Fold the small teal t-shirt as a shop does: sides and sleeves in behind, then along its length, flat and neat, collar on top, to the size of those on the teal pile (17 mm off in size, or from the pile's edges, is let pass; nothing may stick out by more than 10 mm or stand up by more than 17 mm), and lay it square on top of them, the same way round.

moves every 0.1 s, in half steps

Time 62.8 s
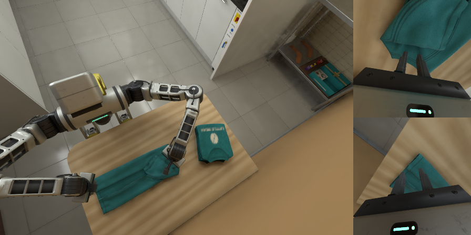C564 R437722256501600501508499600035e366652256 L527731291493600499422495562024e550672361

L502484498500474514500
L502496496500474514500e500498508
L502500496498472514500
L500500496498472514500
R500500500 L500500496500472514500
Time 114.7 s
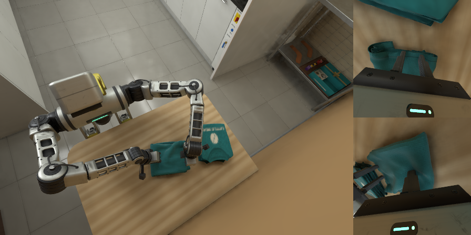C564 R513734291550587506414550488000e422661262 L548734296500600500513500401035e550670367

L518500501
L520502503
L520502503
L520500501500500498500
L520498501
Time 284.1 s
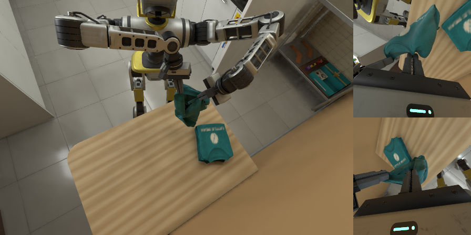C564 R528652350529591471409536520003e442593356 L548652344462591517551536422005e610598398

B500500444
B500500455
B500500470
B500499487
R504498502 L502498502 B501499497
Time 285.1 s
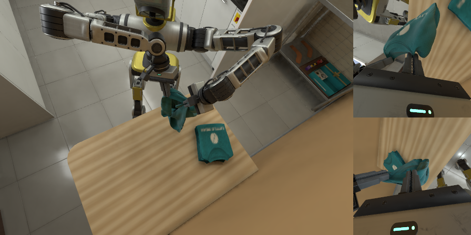C564 R515652345524591467413536534003e430593364 L534652335465591523539536415005e602598377

B509500487
B509500486
R498500500 B510500486
B510500486
B510500486
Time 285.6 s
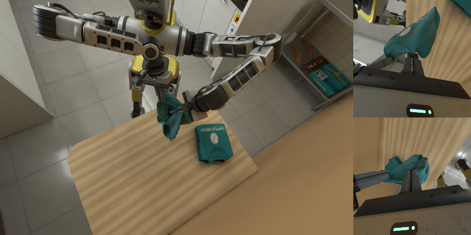C564 R510652338523591465415536538003e426593363 L529652328466591524534536413005e599598367

B509499487
R500500500 B508499488
B507500490
B506500492
B504500494
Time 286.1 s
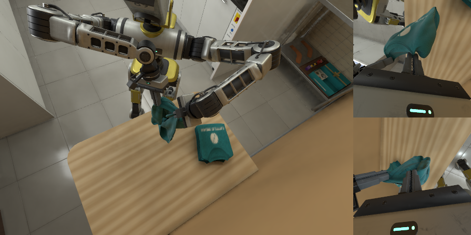C564 R506652334521591465416536541003e423593362 L524652323467591526531536412005e595598358

B502500496
hold
hold
hold
hold
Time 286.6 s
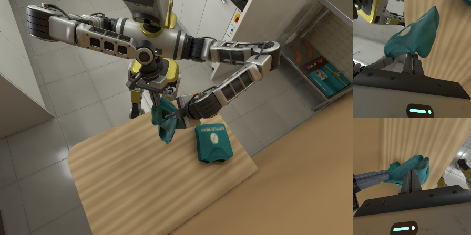C564 R505652334521591464417536542003e423593362 L524652323467591526530536412005e595598357

hold
hold
hold
hold
hold
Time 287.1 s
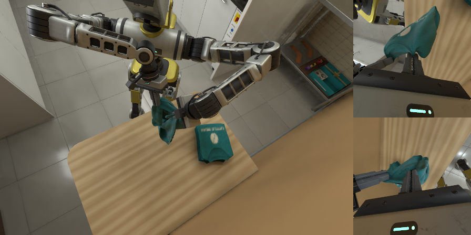C564 R505652334521591464417536542003e423593362 L524652323467591526530536412005e595598357

hold
hold
hold
hold
hold
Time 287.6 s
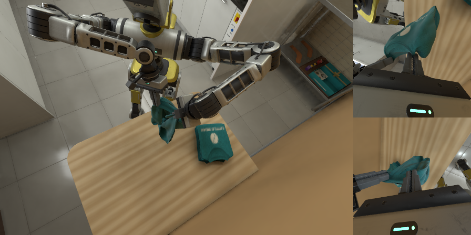C564 R505652334521591464417536542003e423593362 L524652323467591526530536412005e595598357

hold
hold
hold
hold
hold
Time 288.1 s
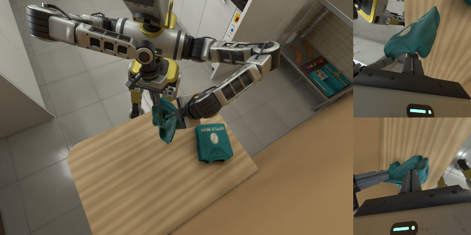C564 R505652334521591464417536542003e423593362 L524652323467591526530536412005e595598357

hold
hold
hold
hold
hold
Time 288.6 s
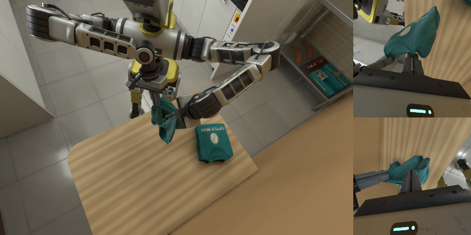C564 R505652334521591464417536542003e423593362 L524652323467591526530536412005e595598357

hold
hold
hold
hold
hold
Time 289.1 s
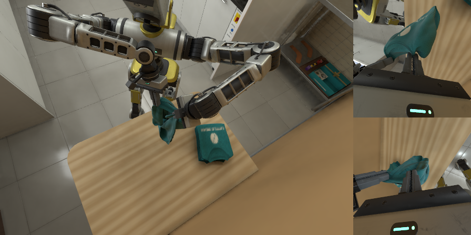C564 R505652334521591464417536542003e423593362 L524652323467591526530536412005e595598357

hold
hold
hold
hold
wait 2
R482498487496504502500 L481498483498504504500
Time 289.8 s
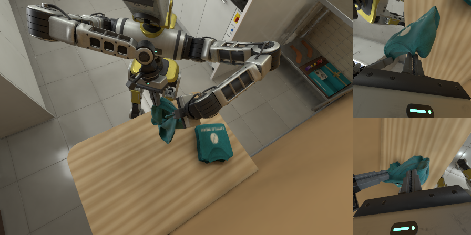C564 R505652334521591464417536542003e423593362 L524652323467591526530536412005e595598357

R463496471494508506500 L461496465498508508500
R457496465494510506500 L453496457498510508500
R459496465492512506500 L455496459496510508500
R461496469492512506500 L457496461496510508500
R461496469492510506500 L459498463496510508500
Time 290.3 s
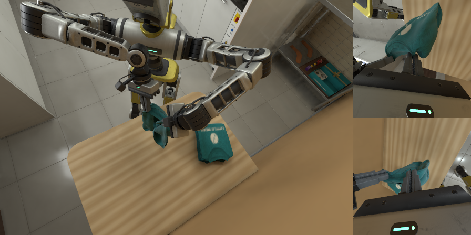C564 R495651325512589457419534547003e418592364 L512651312463589527520536409005e584598348

R461498467492510504500 L459498463496510510500
R465500469494510504500 L461498463498508510500
R467500471494508506500 L463500463498508508500
R467500471492508506500 L463500463496508508500
R465500469492510506500 L461500465496508510500
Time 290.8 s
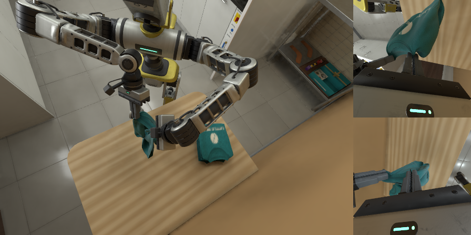C564 R485651316504587450421534552003e414593365 L501651302458586529508535407005e573602339

R465500467494510506500e498496506 L461502463498508510500
R465502465492510508500 L461504459498510510500
R463504465492510508500 L459504459496510510500
R465506465492508508500 L459504459496508510500
R467508467492508508500 L463506461498508510500
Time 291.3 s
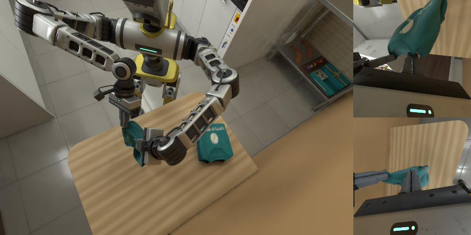C564 R475652307493583445424532557003e414593365 L490652291453583531497533406005e559609332

R471508471494508506500 L467508467498508510500
R475508475496506504500 L471510473498506508500
R481510483496504504500 L479510481498504506500
R490512488496504504500 L488512488
R498516496 L496518494
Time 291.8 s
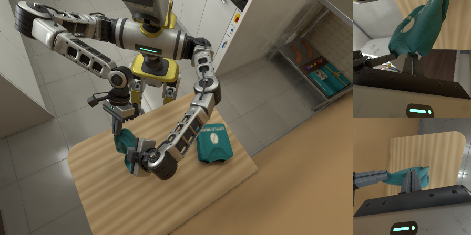C564 R469655301486580442426531560003e414594364 L483654285449580533490532406005e547616329

R502524502502500500500 L504524500
R506534508502500498500 L508532506500500498500
R510540510502500496500 L510540508500500496500
R512542510 L510544508500500496500
R512544510504500498500 L510544510500500496500
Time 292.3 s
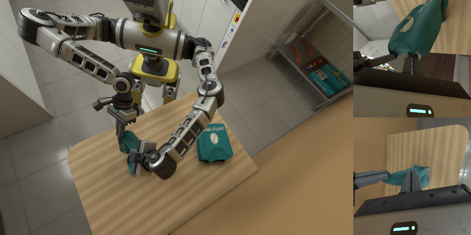C564 R471664302488581443426531560003e415597361 L485664286451581533491532406005e552618328

R512544512504500496500e512510488 L512542512502500496500
R512544514 L514542512502500496500
R514542514502500496500 L516544512500500496500
R516546514504500496500 L516546514500500494500
R516546514504500496500 L518546515e518500501
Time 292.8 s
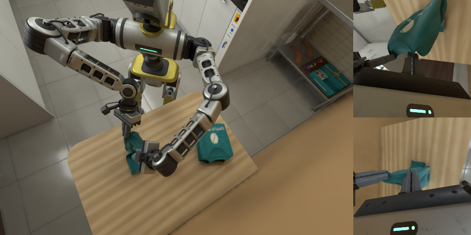C564 R475676306490583445428532561003e418601357 L489676289454583533492533406005e557621328

R518546515504500496500 L518546515500500496500e518502501
R521544519 L520544515500500494500
R521544519502500498500 L523544517
R523544519504500496500 L523542519502500496500
R525542521 L525542519
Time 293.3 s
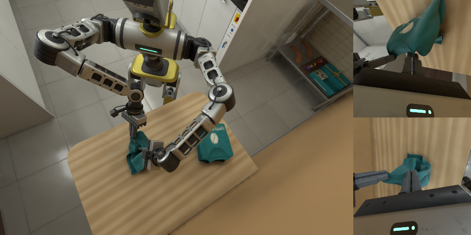C564 R481689311493585447429532562003e422607352 L495689294457584534494534406005e563623328

R527542523502500498500 L525542521500502496500
R527542523502500498500 L529542523
R529540525502500498500 L531540525500500498500
R531540525502500498500 L531540527500500496500
R531540527502500498500 L533540527e534518507
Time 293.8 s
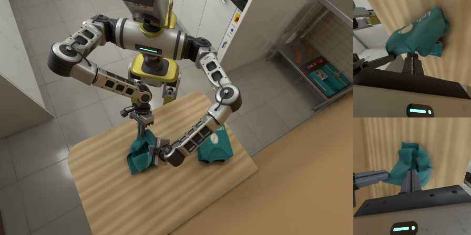C564 R488699316494586449429533563003e431614348 L501699300459585534494534406005e571625330

R531540527502500498500 L533540527500500498500e536524507
R533538527502500498500 L531538527502500498500
R533536527 L531538527
R531538529502500498500 L533538527500500496500e532520511
R533538529502500496500 L533536529e532524511
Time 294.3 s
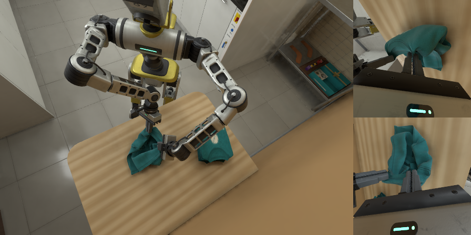C564 R497711325496587450430533563003e440623345 L511711308462586534495535406005e580630332

R533538529 L533536529500500496500e528518511
R533538531502500498500e532540495 L535538529
R533536531e524554495 L535538529502500498500
R533532529502500498500e516560496 L533534529502500498500e531522517
R531530527e514560500 L531528527500500498500e531520517
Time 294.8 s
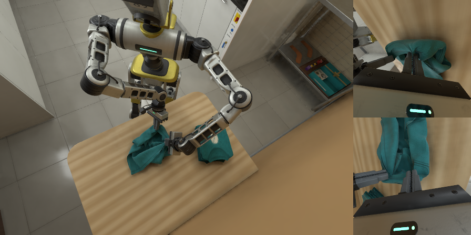C564 R506721333498587452431533564003e448635343 L520721317464587535496536407005e588636336

R531526527e514556502 L531526525e524512515
R529522525e514554504 L529524523500500498500e528516515
R525520521e510552506 L527520523e527522519
R525518521e510548508 L525518521
R525516521e514534508 L525516519
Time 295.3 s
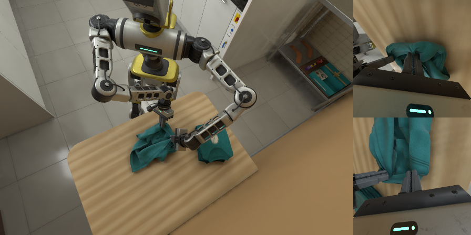C564 R514727339498588452431533564003e452650345 L528727323465587534496535406005e595640341

R523514519e516534510 L523514519
R519510517e508538510 L518510515
R510506512e502524506 L512504510
R504502502 L504502504
hold
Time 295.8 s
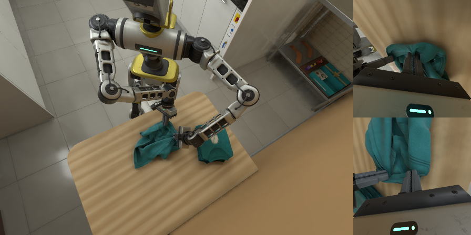C564 R518730343498588452431534564003e455657347 L532730326465587534496535406005e599640343

hold
hold
R498504500500500500512 L500502500500500500511
R498506500500500500527 L500504500500500500526
R500504500 L500504500
